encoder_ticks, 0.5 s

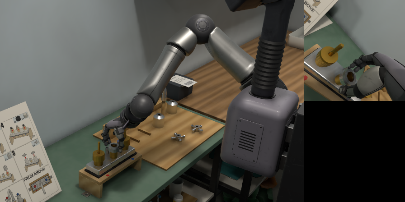R joints 128 1 46 109 79 56 -58, 468 55 129, 0 0 -100, 97 -23 0, 44, tips 13 11 105, 20 67 105, 5 67 105, -8 33 55. Torso joints 773. Base. Camera -210 1127 928, 41 -79 -45, -87 -49 7
3504,2055,2577,3291,2944,2689,1388,44,13,11,105,20,67,105,5,67,105,-8,33,55,773,0,0,2048

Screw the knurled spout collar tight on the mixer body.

3597,2074,2341,3286,2741,1971,862,44,13,11,105,20,67,105,5,67,105,-8,33,55,772,0,0,2048
